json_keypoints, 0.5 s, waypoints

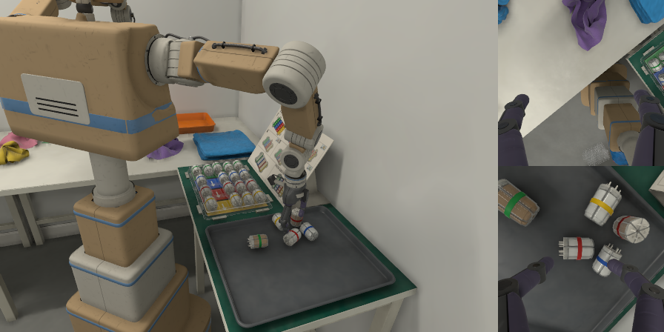R 104 -571 87, 16 -6 -99, 93 -32 17, 66, tips 0 -42 146, 0 41 147. L 413 229 373, 0 0 -100, 0 -100 0, 126, tips 0 75 146, 0 -74 147. Base. Camera -632 -662 634, 85 28 -45, 34 -94 5
{"right": {"points": [85.0, -564.1, 205.0, 64.0, -557.1, 79.5, 143.9, -584.9, 93.9], "thumb": [0.0, -41.5, 146.0], "index": [0.0, 40.9, 146.9]}, "left": {"points": [413.0, 228.6, 493.3, 412.8, 155.5, 373.3, 412.8, 301.6, 373.3], "thumb": [0.0, 74.6, 146.0], "index": [0.0, -74.0, 146.6]}, "base": [0.0, 0.0, 0.000]}

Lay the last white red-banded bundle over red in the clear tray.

{"right": {"points": [86.1, -564.3, 155.4, 64.7, -556.1, 29.9, 144.1, -586.8, 44.1], "thumb": [0.0, -42.3, 145.9], "index": [0.0, 41.7, 146.8]}, "left": {"points": [413.3, 228.5, 493.2, 413.1, 155.5, 373.2, 413.1, 301.6, 373.2]}, "base": [0.1, 0.0, 0.000]}
